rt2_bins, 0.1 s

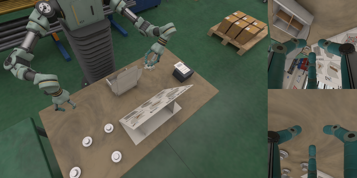R 513 -406 88, 9 -3 -99, -14 99 -5, 52, tips 0 -34 147, 29 17 147, -30 17 147. L 600 181 187, 7 -58 -81, 40 76 -51, 28, tips 0 22 146, 19 -11 146, -19 -11 147. Base. Camera 1006 -295 846, -39 34 -85, 61 79 4

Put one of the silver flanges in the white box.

0 128 129 128 128 128 128 161 128 128 128 128 128 128 128 128 128 128 129 128 128 128 128 204 128 128 128 128 128 128 128 128 128 128 127 129
